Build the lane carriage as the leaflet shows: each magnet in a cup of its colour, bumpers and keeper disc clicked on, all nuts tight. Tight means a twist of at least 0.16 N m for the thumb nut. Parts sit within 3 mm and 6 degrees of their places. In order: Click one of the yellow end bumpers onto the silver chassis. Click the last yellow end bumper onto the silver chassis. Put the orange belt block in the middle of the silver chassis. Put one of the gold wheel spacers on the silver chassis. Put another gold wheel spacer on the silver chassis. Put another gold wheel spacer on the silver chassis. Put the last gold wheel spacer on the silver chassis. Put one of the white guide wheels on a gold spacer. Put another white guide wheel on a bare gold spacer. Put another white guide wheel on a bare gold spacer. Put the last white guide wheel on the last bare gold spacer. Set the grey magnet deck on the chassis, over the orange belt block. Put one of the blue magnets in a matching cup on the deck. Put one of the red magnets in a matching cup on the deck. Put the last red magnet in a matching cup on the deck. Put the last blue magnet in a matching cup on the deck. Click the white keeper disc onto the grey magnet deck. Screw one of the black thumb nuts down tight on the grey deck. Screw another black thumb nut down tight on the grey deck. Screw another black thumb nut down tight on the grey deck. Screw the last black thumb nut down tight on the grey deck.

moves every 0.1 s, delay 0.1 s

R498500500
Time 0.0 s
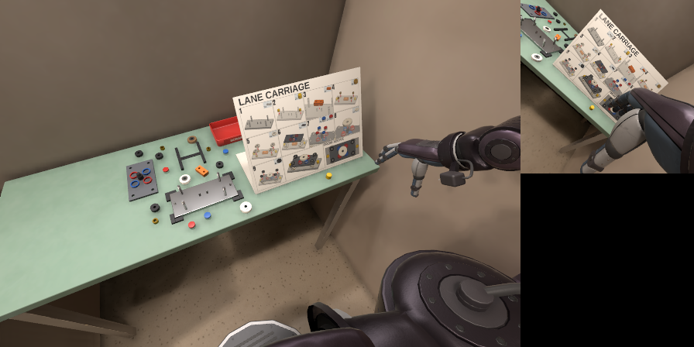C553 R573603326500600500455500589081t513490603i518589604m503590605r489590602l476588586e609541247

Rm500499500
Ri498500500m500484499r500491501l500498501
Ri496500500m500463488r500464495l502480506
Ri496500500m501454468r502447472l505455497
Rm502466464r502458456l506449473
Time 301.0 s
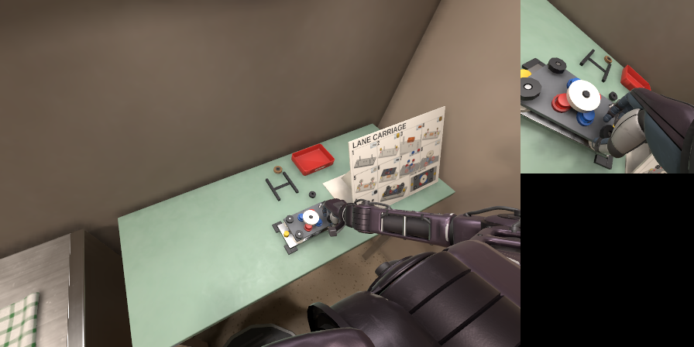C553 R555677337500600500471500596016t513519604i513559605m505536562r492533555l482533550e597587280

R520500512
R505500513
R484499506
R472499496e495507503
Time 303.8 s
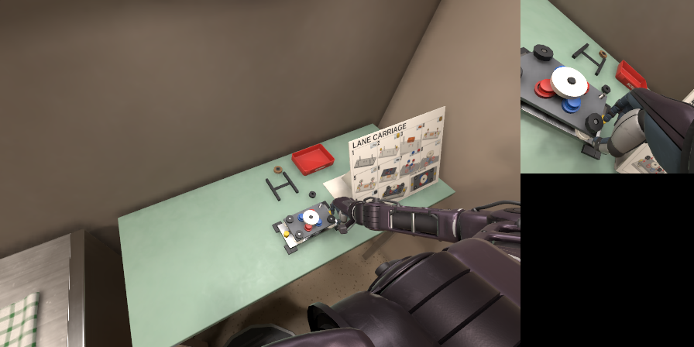C553 R560677341500600500471500596016t513519604i513560605m505536562r492533555l482533550e596585282

R479500487
R493499486
R514500493
R525500503
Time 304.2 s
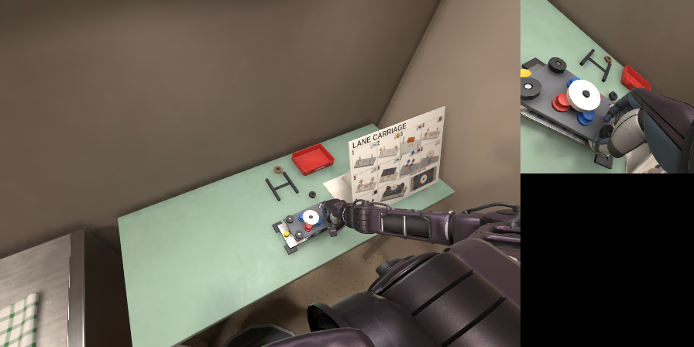C553 R554677337500600500471500596016t512519604i513560605m505536562r492533555l482533550e597586281

R520500512
R505500514
R485499507
R473499496
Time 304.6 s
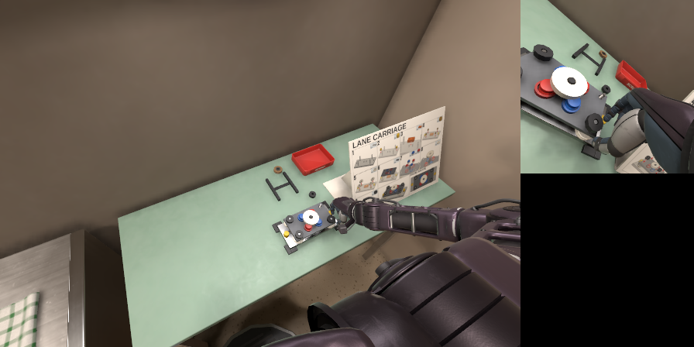C553 R560677341500600500471500596016t513519604i513560605m505536562r492533555l482533550e596585283

R479499487
R493499485
R514500493
R525500504
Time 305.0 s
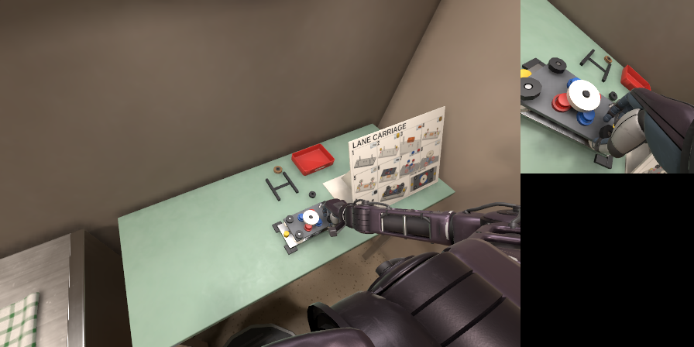C553 R555677337500600500471500596016t513519604i513560605m505536562r492533555l482533550e597586281

R520500512
R505500513
R484499507
R472499496
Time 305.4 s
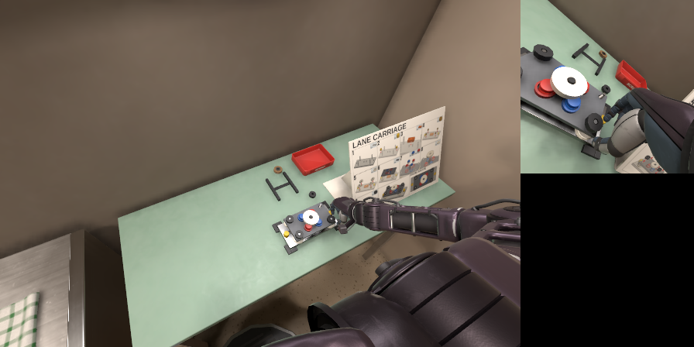C553 R560677341500600500471500596016t513519604i513560605m505536562r492533555l482533550e596585283

R479500487
R494500485
R514500493
R525500504
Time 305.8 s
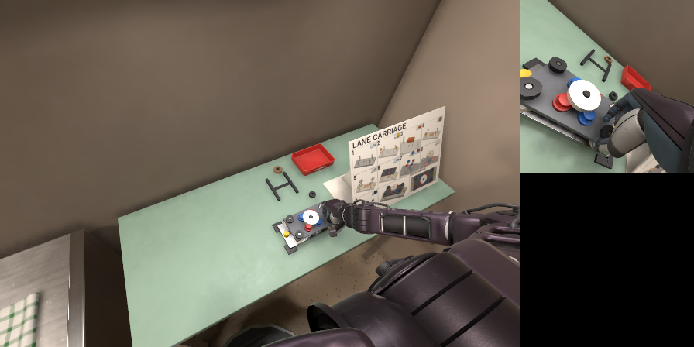C553 R555677337500600500471500596016t512519604i513560605m505536562r492533555l482533550e597587281

R520500512
R505500514
R484499507e494503509
R473499496
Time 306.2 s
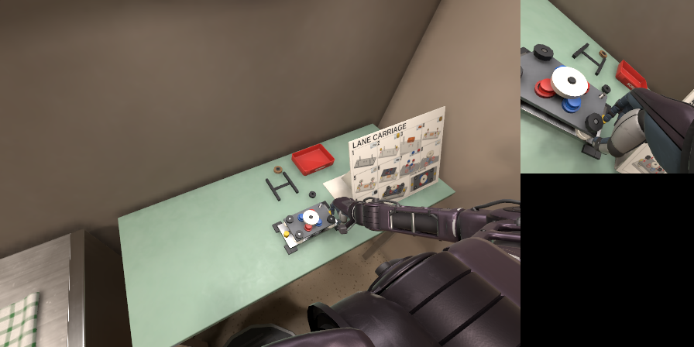C553 R561677340500600500471500596016t513519604i513560605m505536562r492533555l482533550e596585282

R479499487
R493499485
R514500493
R526500503
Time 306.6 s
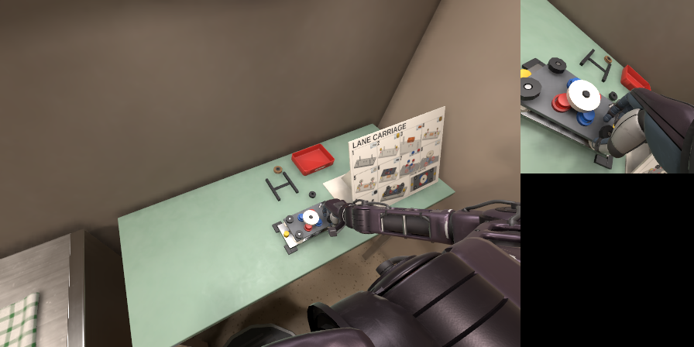C553 R555677337500600500471500596016t513519604i513560605m505536562r492533555l482533550e597585282

R520500508
R507500507
R492500503
R485499498
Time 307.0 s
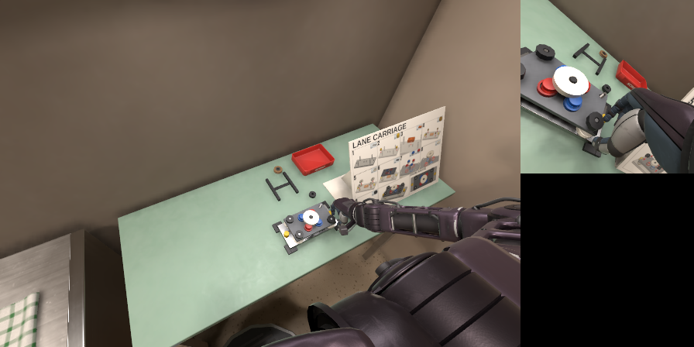C553 R561677339500600500471500596016t513519604i513560605m505536562r492533555l482533550e597583282

R488499497
hold
hold
hold
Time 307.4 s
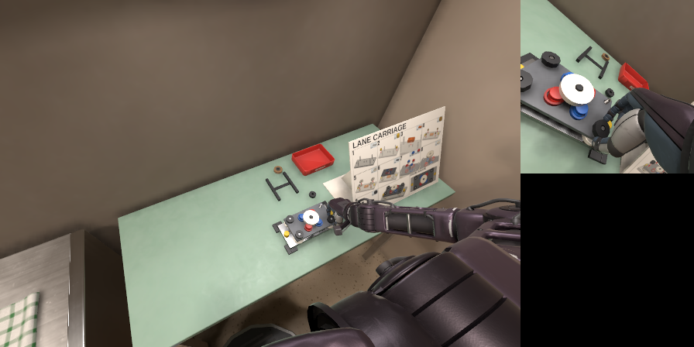C553 R558677339500600500471500596016t513519604i513560605m505536562r492533555l482533550e597585283

Rt500504500i500495500
hold
Rt500504500i500494500
Rt500507499i501492498
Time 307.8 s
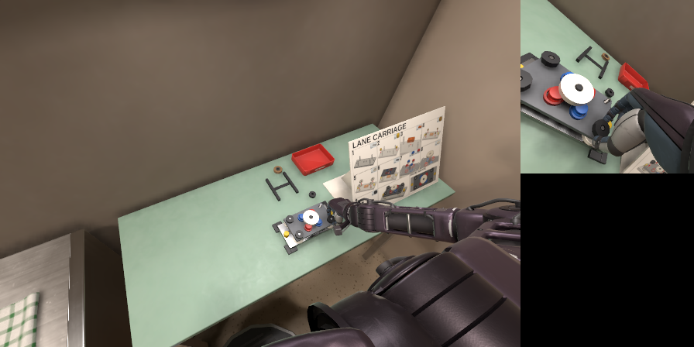C553 R558677339500600500471500596013t513521604i513557606m505536562r492533555l482533550e597585283

Rt502521493i504479492m500500498r500501498l500500498
Rt504533485i506468483m500500497r500500497
R499500499500504500500t504535482i506466481l501500498
R498500499500510500500t503536483i505465481m500500497r500500498l501501498
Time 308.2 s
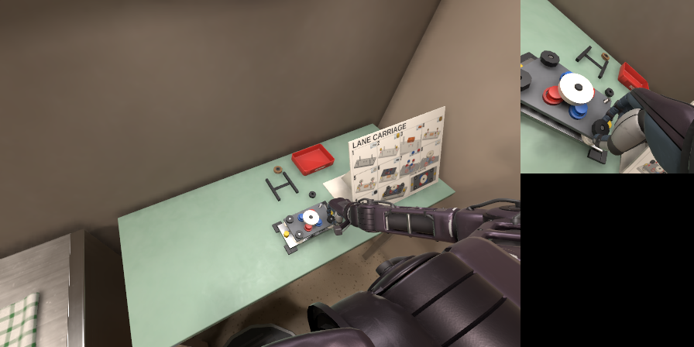C553 R558677339500600500473500596010t513523604i513555605m505536559r492534553l482533548e596585282

R498501499500515500500r500500498
R499501499500517500500t505535482i506466481m500500497r500500498l500500498
R500500500500517500500t507535482r500500498l500500498
R500500500500517500500
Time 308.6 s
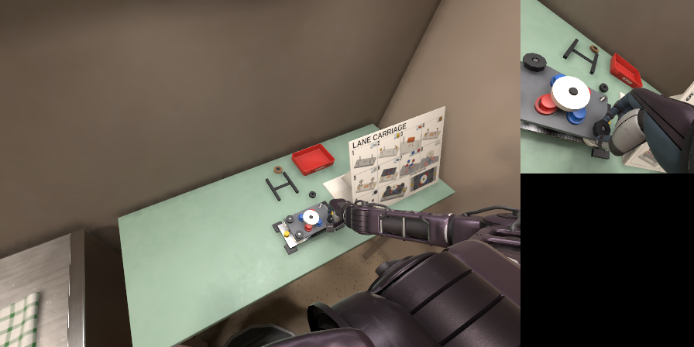C553 R558677339500600500492500600009t509524604i514555605m506537556r492534551l482533546e596588281

R500500500500518499500t510535482m500500498r500501498l500501498
R500500500500518499500
R500500500500518500500
R500500500500517500500t512535482m500501498r500501499l500501499
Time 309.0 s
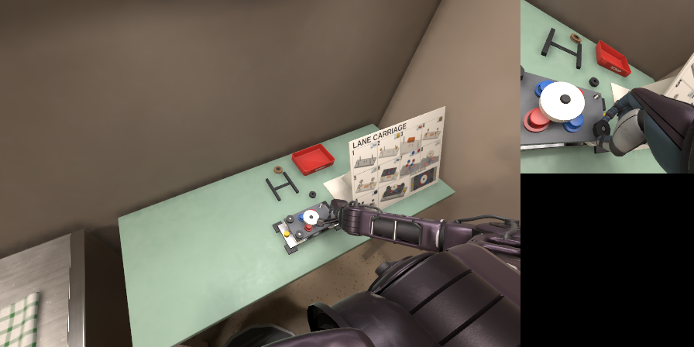C553 R558677339500600500519500598008t507524604i515554605m506537554r492535548l482534544e594593279

R500500499500517500500e493511500
R500500499500518499500
R500500499500516499500
R500500499500511500500t515535482i505467482r499501499
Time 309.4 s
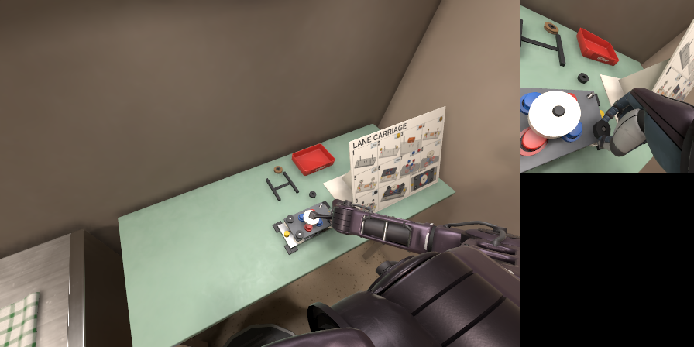C553 R558677339500600500542500591008t506525603i515554605m506538553r492535548l482535543e591598278

R500500499500507500500
R500500499500506500500t518535482
R500500499500506500500
R500500499500506500500
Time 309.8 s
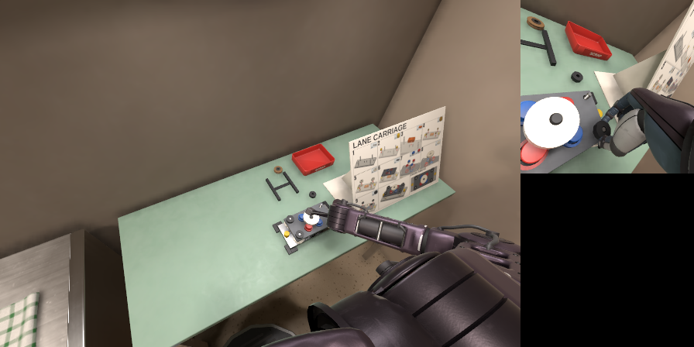C553 R558677339500600500550500587009t506524603i515553605m506538553r491536547l482535543e590600278

R500500499500505500500t518536481
hold
hold
R499500499500499500500t519536480i505468483
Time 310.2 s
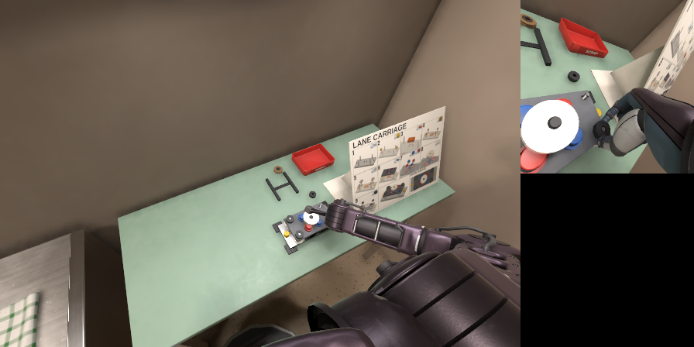C553 R558677339500600500553500585009t506524604i515553605m506538553r491536547l482535543e589601277

hold
R499499500500500500500
R499500500
hold
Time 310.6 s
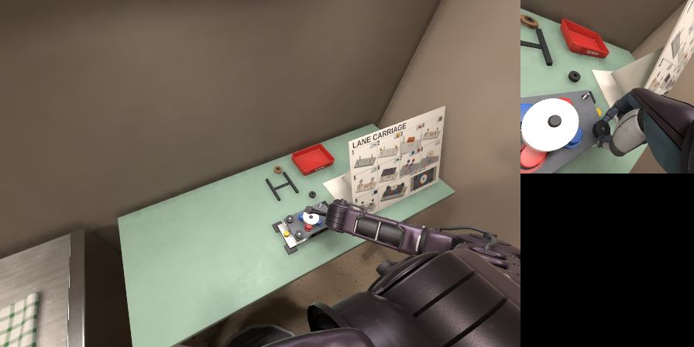C553 R557677339499600501552500586009t508524604i515554605m506538553r491536547l482535543e589600278

Rt511520493i502482493
R499500500500500500500t500501500i500499500
R499499500t500498500i499502500
Rt501496500i499504500
R499498500t503489500i499510500m500499502r500500501l500500501
R499496500t505489500i499512500m500499506r501497503l500498504
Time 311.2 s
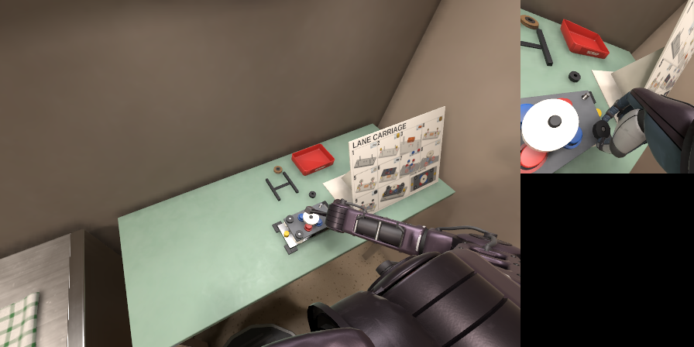C553 R557677339499600500551500586015t507520604i515558605m506538553r491536547l482535543e589600277

R499488500t504494501i499506500m500499507r500499504l500499503
R499477500i499501500r500499503l501499504
R496472510499496499500t501501500m500500504r500501504l501499503
R491474528499488499500i499499500
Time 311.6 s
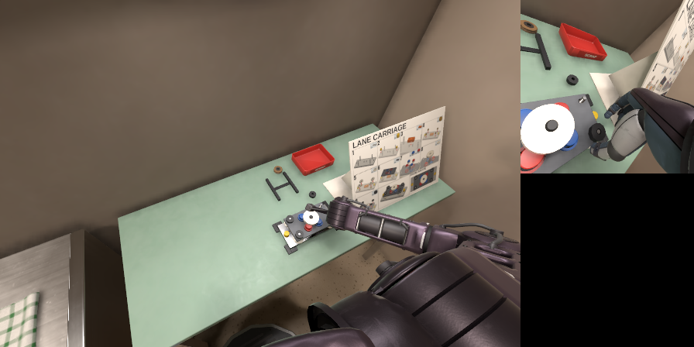C553 R557672339499600501552500586027t512512605i514566605m506536559r491534551l482534547e591598278

R486482544500482500500t501501500r500500502
R484492552500479500500r500500501l500500501
R484502553500479500500r500500501
R485511551500479500500r500500501
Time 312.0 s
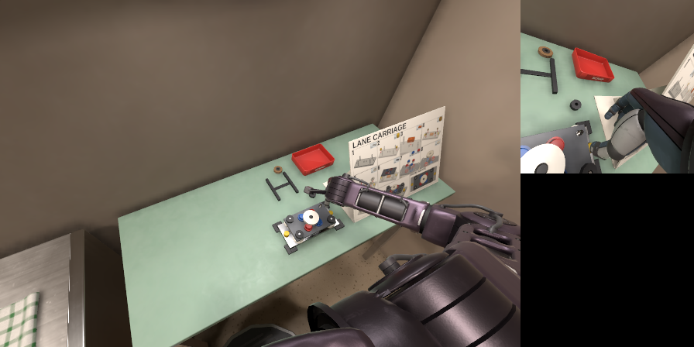C553 R553665354500600500532500595025t512513604i513565605m506536562r492535554l482533549e589595286

R488524540501482500500
R492538523501488500500r500499501
R496543508501494500500
R498538500
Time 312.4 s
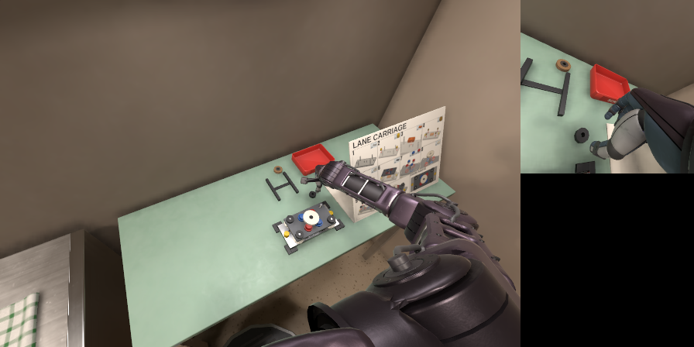C553 R548674370500600499509501600025t513513604i513565605m506536562r492534555l482533550e577601293

R499529498501499500500
R500521498
R500513499
R500506499
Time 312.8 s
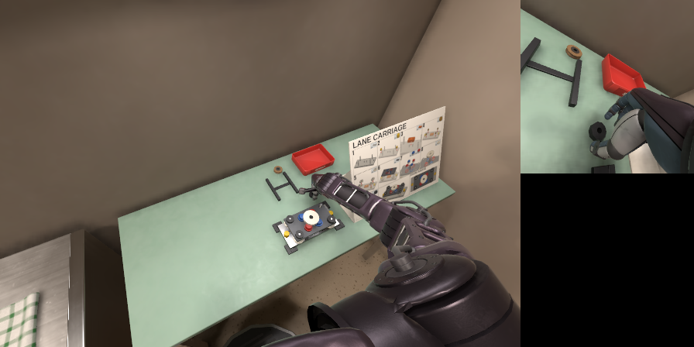C553 R548687371500600500506500600025t513513604i513565605m506536562r492534555l482533550e568608294

hold
R499500498
hold
Rt500505500i500495500
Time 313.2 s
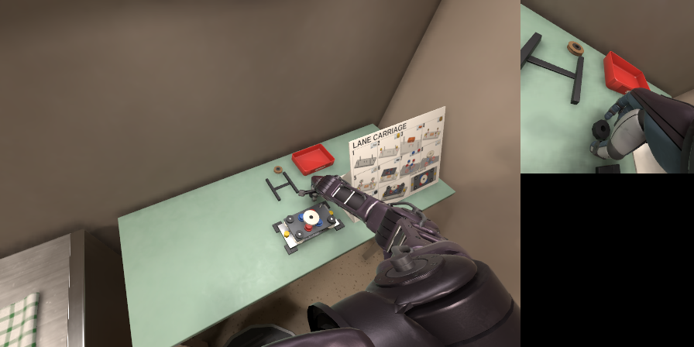C553 R548688370500600500507500600025t513513604i513565605m506536562r492534555l482533550e568608294

hold
R498500498t500505500i500494500
Rt500504500i500494500
Rt500504500i500494500
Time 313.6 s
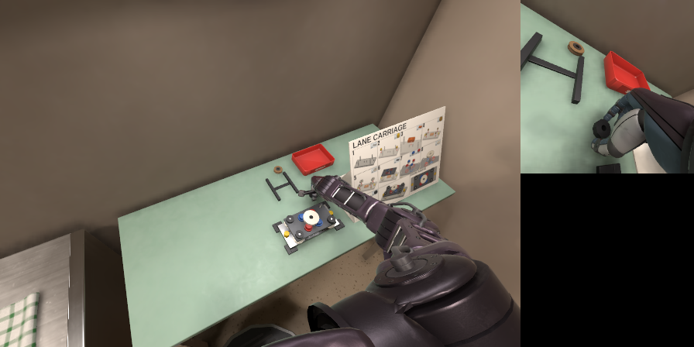C553 R548688370500600500507500600018t513518605i513560606m506536562r492534555l482533550e568608294

Rt500504500i500494500
Rt500502499i500497499
Rt500506499i501493498m500500499r500500499
Rt501511497i502489496m500500497r500500497l501500498
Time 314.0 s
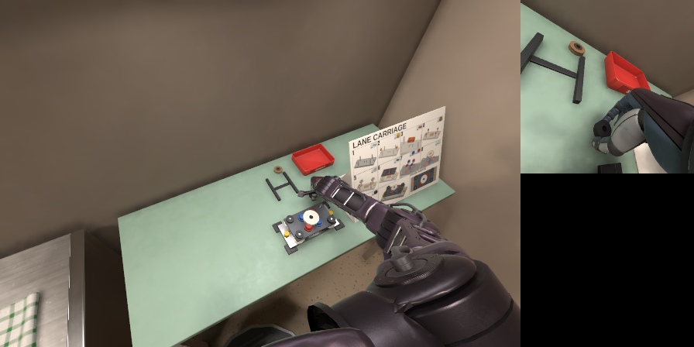C553 R548688370500600500507500600014t513520604i512556605m506536562r492534555l482533550e568608294

Rt501513497i502488497
R499496499t501513497m500500497l501500498
R499484499m500500497r500500498l500500498
R500469499t501509498i501492498r500500498e522483501
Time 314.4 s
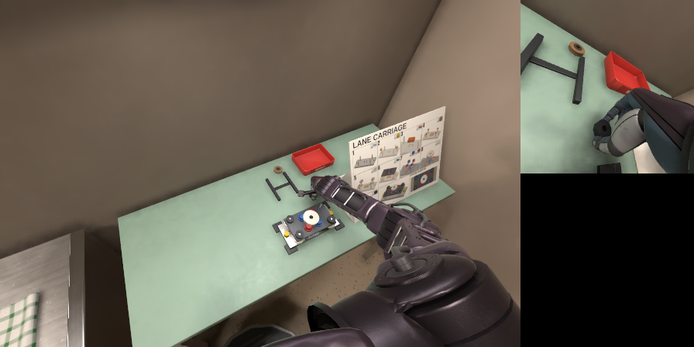C553 R548686370500600500507500600012t512521604i513555605m506536558r492534552l482533547e570607293

R500457499500498500500m500500497r500500498l500500498
R500453497500494500500t501510498i501491497r500500498
R501460489499488500500t501511498i501489497m500500498r500500498l501501498
R502470480499483500500t502512497i502488496m500501498r500501498
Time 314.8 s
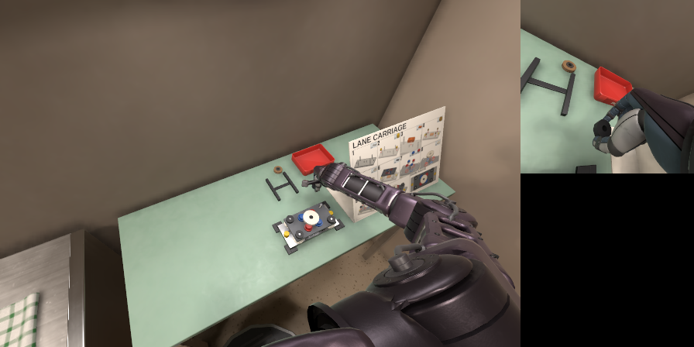C553 R548669369500600501499499600013t512520604i513555605m506536555r492533550l482533545e582597293

R503484470499481500500l500501498
R503495466500480501500r500501499
R504506467500480501500i501489497r500501499
R503514472499481500500
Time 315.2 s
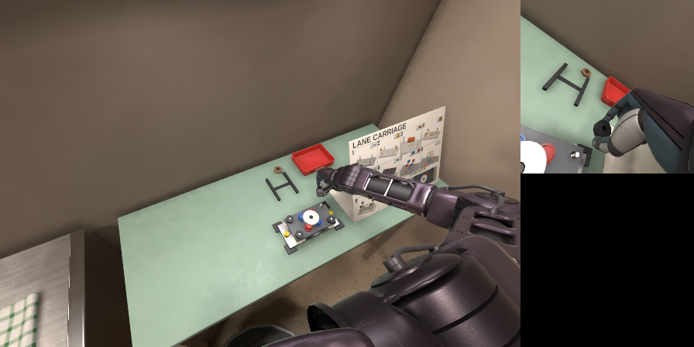C553 R550666358500600501476499597013t513520604i513554605m506537553r492535548l482534543e590589290

R502519482499484500500
R501518491500488500500r499501499l500501500
R500511497
R499505498500498500500
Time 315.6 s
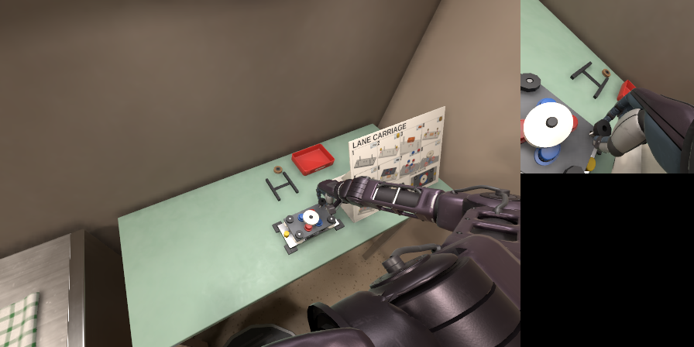C553 R551673352500600500457500590013t513521604i513555605m506537553r492536547l482535543e592586289

hold
hold
hold
R499500500
R499501501
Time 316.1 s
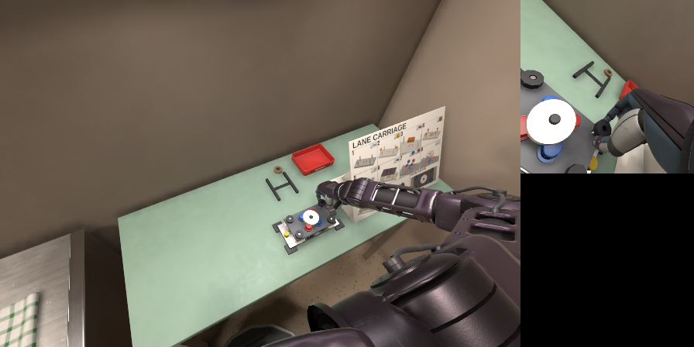C553 R551673352500600500456500590013t513521604i513555605m506537553r491536547l482535543e591587289

R499502501500503500500
R499504501500509500500
R499505499500515500500
R499505499500517500500
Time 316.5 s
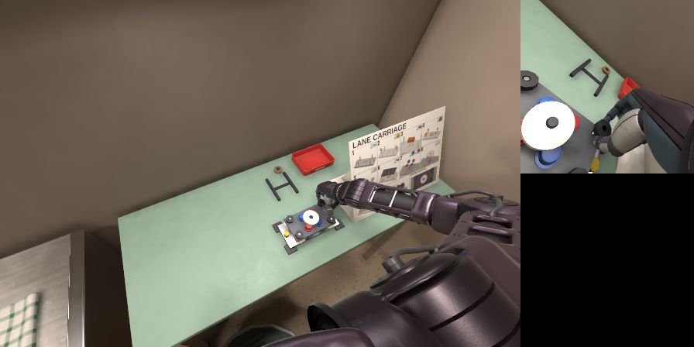C553 R550675352500600500466500594013t513521604i513555605m506537553r491536547l482535543e590591287

R500505499500517500500
R500505500500517500500
R499504500500513499500
R499502500500507499500
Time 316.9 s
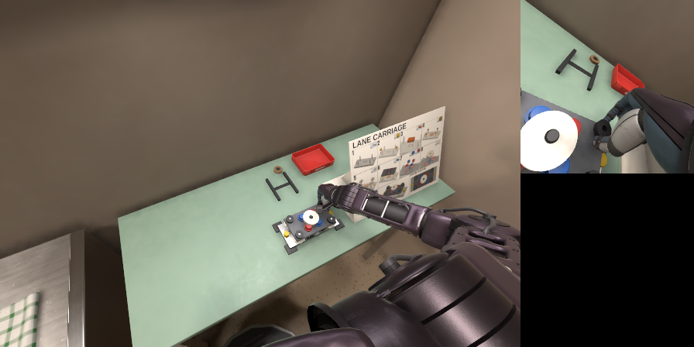C553 R551677353500600500488500599013t513521604i513555605m506537553r491536547l482535543e588597283

hold
hold
R504500499t501509498i501492498
R508500499t500503499i500497499
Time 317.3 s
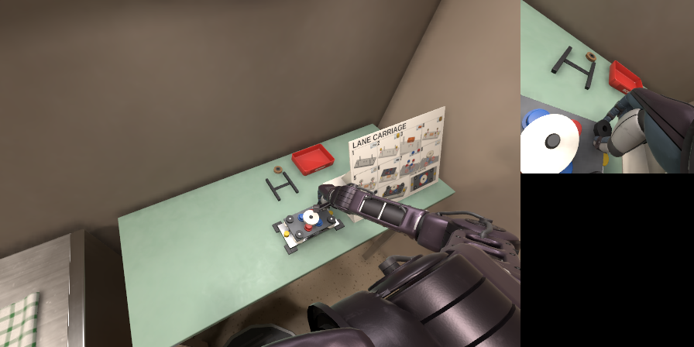C553 R551677353500600500490500599013t512521604i513555605m506537553r491536547l482535543e588598283

R509500503t500499500i500501500
R504500506t499497500i500503500
R488499504
R475500498t500498500
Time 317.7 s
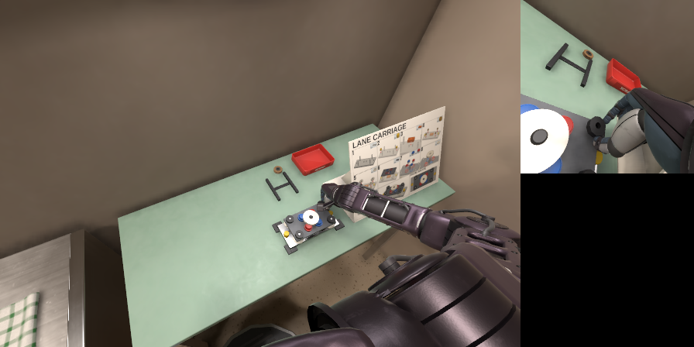C553 R553677354500600500489500599015t512519604i513556605m506537553r491536547l482535543e588597284

R477499491e497506498
R491499487e504499495
R513500490t501502500i500501500m500499503r500500501l500499502e510490495
R525500498m500500505r500498505
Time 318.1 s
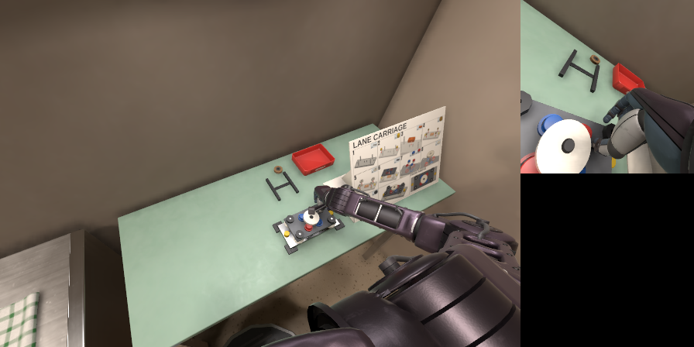C553 R549677350500600500489500599017t512518604i513559605m506537554r491536547l482535543e589598282

R522500508m500500505
R508500512m500500504l500500501
R486499509i500499500r500500502l500500501
R472499501m499500502l501498503
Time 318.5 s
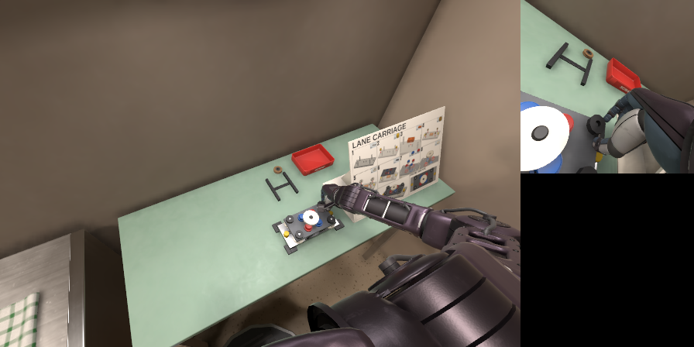C553 R552677354500600500489500599017t511518604i513559605m506537560r491534552l481534545e588597284

R477499491r500500502
R491499487t504504500m500500502l501499502
R513500490r500500502l500500501
R526500498l500500501
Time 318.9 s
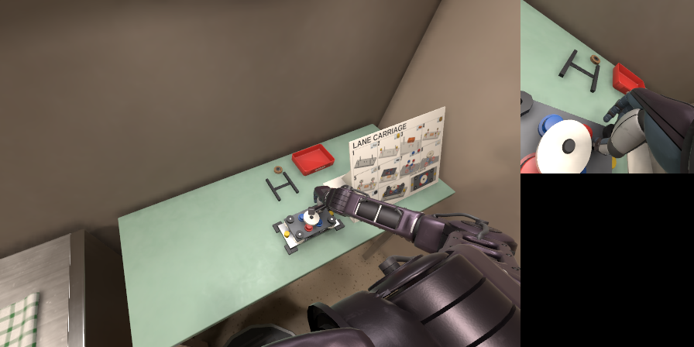C553 R548677350500600500489500599016t513519604i513559605m505537561r491534554l482532548e588599283

R521499508l500500501
R507500512l500500501
R486499509
R473500501
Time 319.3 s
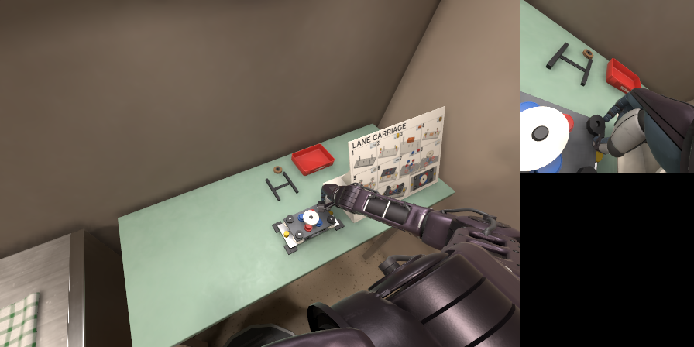C553 R553677354500600500489500599016t513519604i513560605m506537562r491534555l482532549e589596284

R476499491t501501500
R491499487t504504500
R513500490t501502500
R526500499
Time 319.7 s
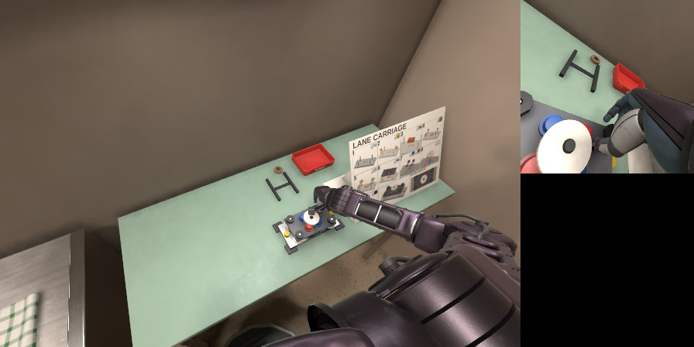C553 R548677350500600500489500599016t513519604i513559605m506537562r491534555l482532549e588599283

R521500508
R507500512t500499500
R486499509
R473499501e491509504
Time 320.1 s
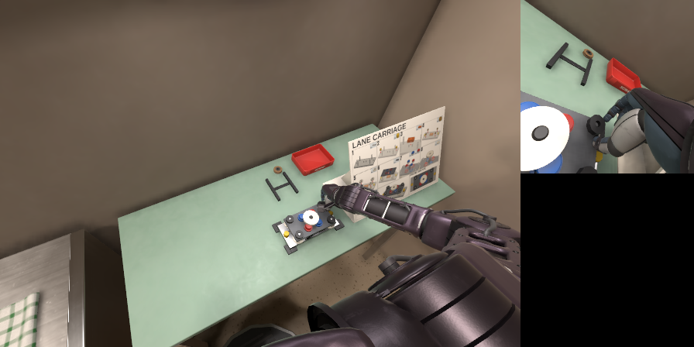C553 R553677354500600500489500599016t513519604i513560605m506537562r491534555l482532549e589597283

R476499491t502501500
R491499487t504504500
R513500490t501502500
R526500498
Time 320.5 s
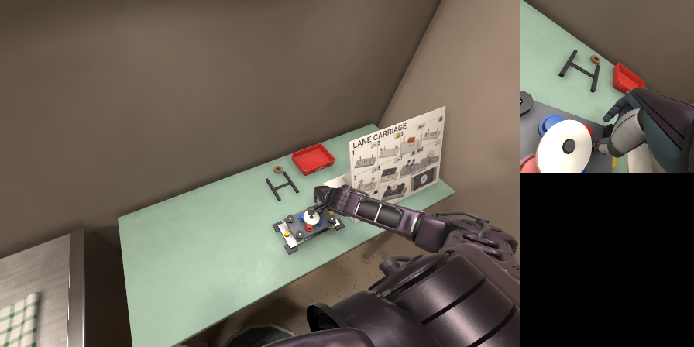C553 R549677350500600500489500599016t513519604i513560605m506537562r491534555l482532549e589598283

R521500508
R507500512
R486499509
R472499501
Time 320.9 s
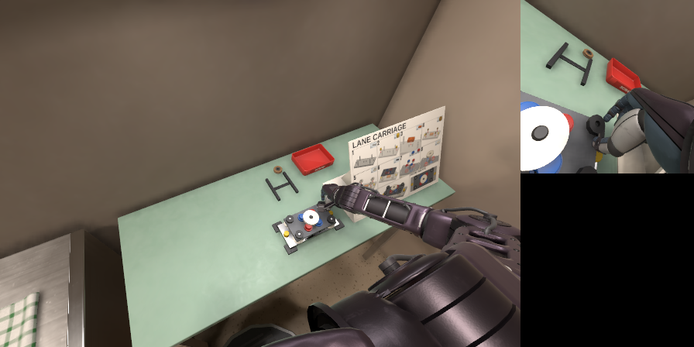C553 R552677354500600500489500599017t511518605i513560605m506537562r491534555l482532549e588597284

R476499491
R491499486t504504500
R513500490
R526500499
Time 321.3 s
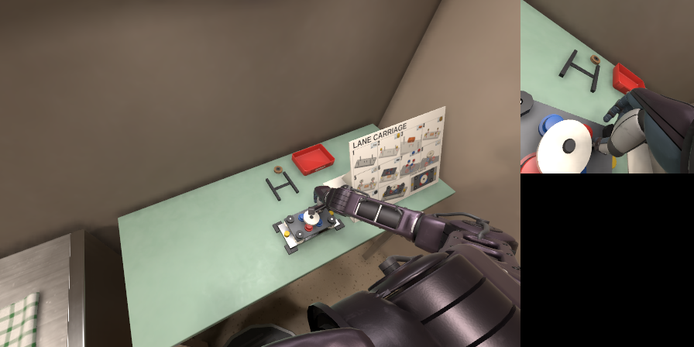C553 R549677350500600500489500599016t513519605i513560605m506537562r491534555l482532549e589598282

R521500508
R507500512
R486499509
R472499501
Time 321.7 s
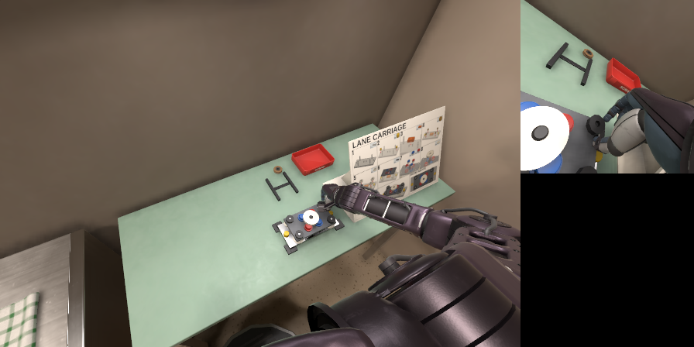C553 R552677354500600500489501599017t511519605i513560605m506537562r491534555l482532549e588597284

R476499491
R491499487
R513500490
R526500499
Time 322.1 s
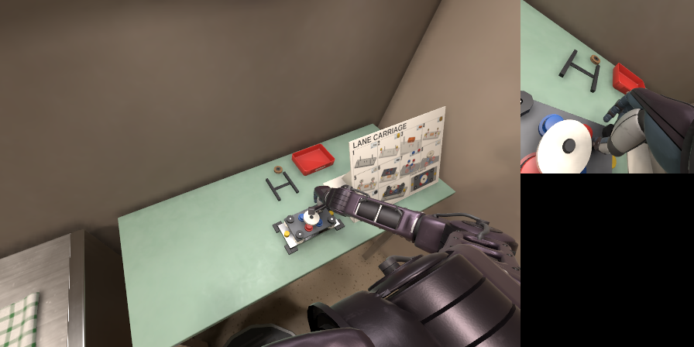C553 R549677350500600500489500599016t513519605i513560605m506537562r491534555l482532549e589598282

R521500508e505488506
R507500512
R486499509
R472499500
